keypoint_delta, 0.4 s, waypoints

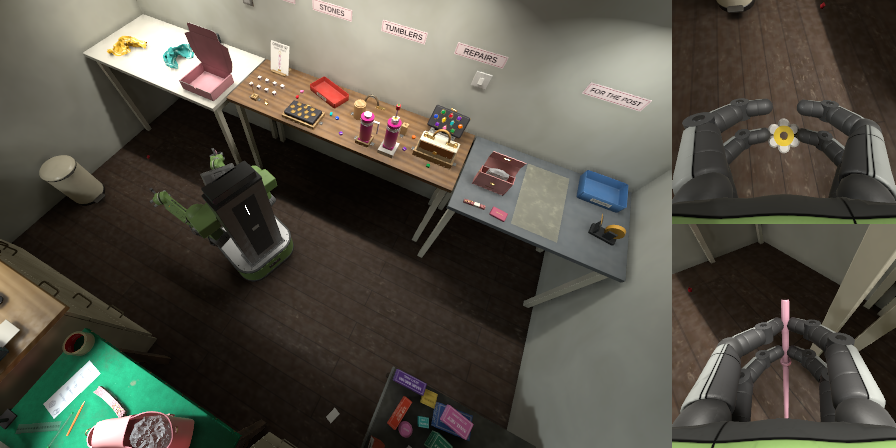R -888 1785 1541, -32 52 79, 93 -1 37, 2, tips 19 -7 146, 18 11 146, -18 11 146, -18 -7 146. L -1231 1805 1159, -55 71 44, 63 0 78, 23, tips 18 20 131, 18 -19 131, -18 -23 131, -18 23 132. Base. Camera 2202, 1 88 47, 100 -1 0

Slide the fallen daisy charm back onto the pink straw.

R500500501505501501496501498t500517491i500473485m500475487r500522488 L500500500497500497503500504t500500499i500500500m500530480r500470481 B505525578
